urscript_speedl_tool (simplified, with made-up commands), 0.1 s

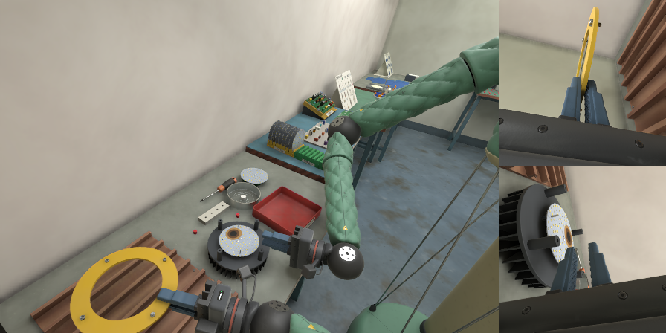R 100 552 506, -91 12 39, -12 -99 5, 17. L -113 485 282, -97 1 22, 1 100 0, 7. Base. Camera 658, 5 53 84, 100 -9 0

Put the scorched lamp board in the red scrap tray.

right: speedl(in_tool([-0.003, -0.064, 0.012, 0.00, 0.00, 0.00]), a=5)
right: rq_move(215)
left: speedl(in_tool([0.000, 0.000, 0.000, 0.00, 0.00, 0.00]), a=5)
left: rq_move(255)
set_base([0.000, 0.000, 0.00])
